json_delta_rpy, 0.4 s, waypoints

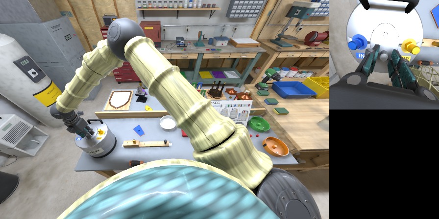R 629 321 227, 1 0 -100, -51 -86 0, 33. Base. Head -20 48. Camera 125 -27 860, 63 -23 -74, -34 -94 0

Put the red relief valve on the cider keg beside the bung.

{"arm": {"position": {"x": -0.3, "y": 0.4, "z": 7.0}, "rotation": {"roll": -0.1, "pitch": 0.0, "yaw": 0.1}}, "base": {"forward": -0.1, "left": 0.0, "turn_left": 0.1}, "head": {"pan": 0.1, "tilt": -0.1}}
